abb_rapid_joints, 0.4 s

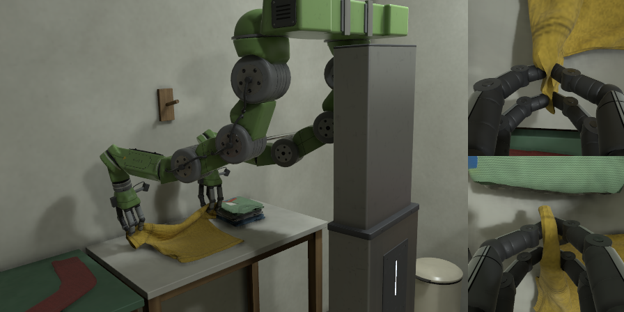R joints -17 15 33 53 137 122 -19, 568 -51 72, 3 0 -100, -99 10 -3, 0, tips 18 -1 144, 18 9 149, -18 7 148, -18 -7 148. L joints 12 22 33 40 50 -118 22, 604 266 72, 2 -18 -98, -99 10 -4, 0, tips 18 9 144, 18 -5 143, -18 -3 141, -18 9 146. Torso joints 770. Base. Camera -606 999 579, 69 -70 -20, -72 -70 -4
T_ROB_R: MoveAbsJ [-17.0,14.8,32.7,52.7,137.4,121.7,-19.0], vmax, fine, tool0;
T_ROB_R: g_MoveTo 0.0;
T_ROB_R: Set_thumb [17.7,-1.1,143.9];
T_ROB_R: Set_index [18.4,8.9,149.4];
T_ROB_R: Set_middle [-18.4,7.2,148.1];
T_ROB_R: Set_ring [-18.4,-7.3,148.2];
T_ROB_L: MoveAbsJ [12.3,22.0,32.6,40.3,50.2,-117.8,22.5], vmax, fine, tool0;
T_ROB_L: g_MoveTo 0.0;
T_ROB_L: Set_thumb [18.3,9.5,144.2];
T_ROB_L: Set_index [18.4,-5.5,142.5];
T_ROB_L: Set_middle [-18.4,-3.3,141.5];
T_ROB_L: Set_ring [-18.4,9.4,146.1];
Set_torso [769.7];
Set_base [0.0,0.0,0.0];

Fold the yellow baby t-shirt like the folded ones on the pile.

T_ROB_R: MoveAbsJ [-16.8,15.9,32.1,51.9,137.7,121.2,-18.9], vmax, fine, tool0;
T_ROB_R: Set_thumb [18.2,25.1,125.1];
T_ROB_R: Set_index [18.4,-40.0,109.4];
T_ROB_R: Set_middle [-18.4,-40.1,110.5];
T_ROB_R: Set_ring [-18.4,40.0,110.5];
T_ROB_L: MoveAbsJ [12.2,23.2,31.6,39.4,49.7,-117.1,22.1], vmax, fine, tool0;
T_ROB_L: Set_thumb [18.7,-16.7,128.0];
T_ROB_L: Set_index [18.4,27.4,119.6];
T_ROB_L: Set_middle [-18.4,27.7,119.7];
T_ROB_L: Set_ring [-18.4,-29.4,117.3];
